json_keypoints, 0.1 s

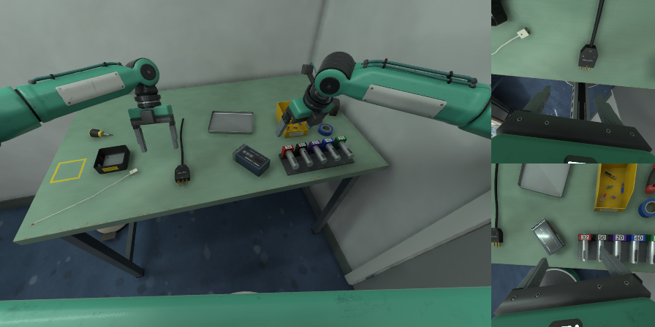R 615 -165 193, 27 19 -94, 38 -92 -8, 103. L 587 254 152, -49 -7 -87, 11 -99 2, 86. Camera 133 -2 603, 64 -2 -77, -2 -100 0
{"right": {"points": [582.2, -187.8, 306.1, 591.0, -108.5, 197.5, 638.1, -221.4, 188.2]}, "left": {"points": [645.5, 262.9, 256.9, 593.2, 201.4, 153.4, 581.1, 306.7, 151.4]}}

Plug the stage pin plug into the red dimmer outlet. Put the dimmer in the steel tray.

{"right": {"points": [576.8, -168.4, 280.4, 585.6, -83.6, 176.0, 646.0, -190.0, 166.8]}, "left": {"points": [661.3, 247.9, 212.6, 597.3, 183.0, 118.3, 581.2, 287.8, 116.7]}}
